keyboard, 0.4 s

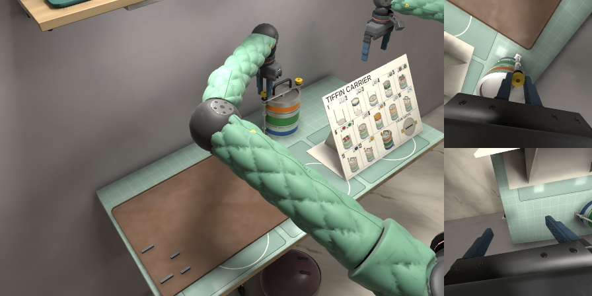R 527 705 1276, 0 100 0, -79 0 -62, 110. L 97 744 1110, 0 100 0, -79 0 62, 25. Base. Camera 946, -5 67 74, 100 8 0

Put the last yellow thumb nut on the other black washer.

L> f6 e29 x25
